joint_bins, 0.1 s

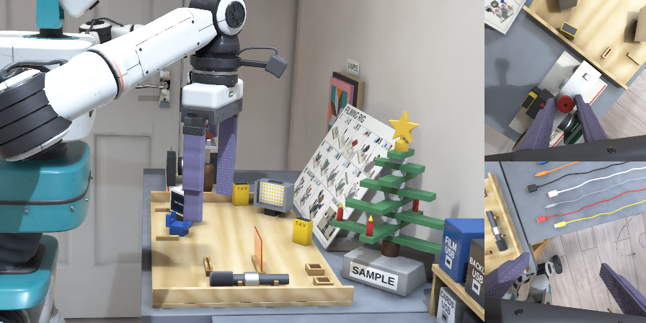R joints 133 82 -105 117 -71 111 -117, 330 -389 253, 0 0 -100, -42 -91 0, 128. L joints 131 76 -125 94 -81 94 150, 419 479 171, 0 0 -100, -72 -70 0, 37. Torso joints 382. Base. Camera 219 -1315 535, 16 96 -24, 99 -15 5

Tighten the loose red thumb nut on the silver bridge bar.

128 128 128 128 128 128 128 255 128 128 128 128 128 128 130 34 128 128 128 128
